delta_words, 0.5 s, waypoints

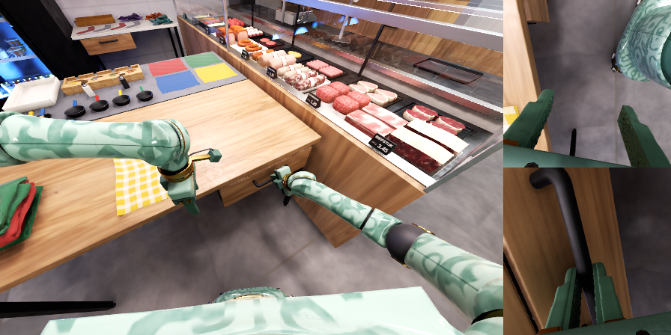R 103 629 434, -35 71 61, 36 71 -61, 14. L -159 419 222, 1 100 -2, 23 -2 -97, 66. Base. Head -4 52. Camera 1351, 0 78 62, 100 0 0

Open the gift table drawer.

R right 94 near 158 tipnear 1 close 14 L right 1 up 1 near 1 tipaway 0 B500500500
